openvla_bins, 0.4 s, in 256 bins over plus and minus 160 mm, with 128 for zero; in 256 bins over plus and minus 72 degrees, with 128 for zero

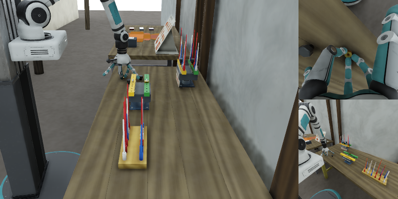R -167 -147 1622, -1 91 42, 25 -40 88, 17, tips 0 -18 147, 111 -36 130, 10 14 147, -8 12 147, -112 -36 129. Base. Camera 561, 2 -91 -42

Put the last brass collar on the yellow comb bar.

129 119 124 128 128 128 3 128 130 127 123 129 133 127 126 127 128 127 127 135 130 134 128 128 128
